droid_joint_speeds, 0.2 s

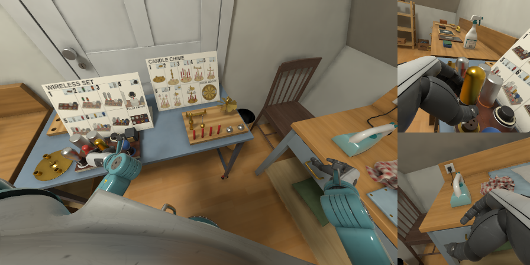R joints -11 33 -8 131 -23 -67 127, 450 -344 178, 81 21 -55, 25 -97 0, 25, tips 15 19 124, 15 75 126, 6 44 74. L joints -22 13 1 129 -52 -93 142, 285 469 134, 62 52 -59, 60 -80 -7, 25, tips 16 -27 124, 21 -67 125, 5 -67 125. Torso joints 358. Base. Camera 123 21 625, 58 17 -80, 28 -96 0

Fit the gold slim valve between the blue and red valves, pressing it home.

[0.00, -0.01, -0.01, -0.02, -0.01, 0.02, 0.01, 0.73, 0.000, 0.000, 0.000, 0.000, 0.000, 0.000, 0.000, 0.000, 0.000, 0.21, 0.10, 0.24, -0.41, 0.24, 0.25, 0.04, 0.89, 0.000, 0.000, 0.000, 0.000, 0.000, 0.000, 0.000, 0.000, 0.000, 0.006, 0.000, 0.000, 0.00]
